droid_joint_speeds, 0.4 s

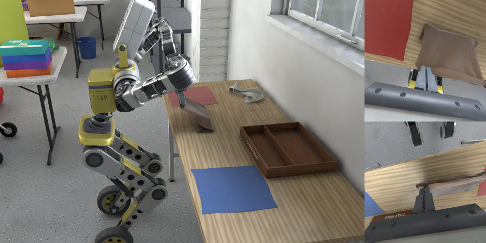R joints 126 38 -99 134 -71 82 -87, 304 -104 158, 20 0 -98, 0 100 0, 2. L joints 126 33 -99 131 109 -80 95, 304 81 159, 20 0 -98, 0 -100 0, 2. Torso joints 220. Base. Camera 51 -1626 866, 14 87 -47, 99 -16 0

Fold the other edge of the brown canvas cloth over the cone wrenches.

[-0.20, -0.04, -0.15, 0.12, -0.06, -0.16, 0.11, 0.99, -0.18, -0.04, -0.16, 0.12, -0.05, 0.18, 0.11, 1.00, 0.000, 0.000, 0.000, 0.000]
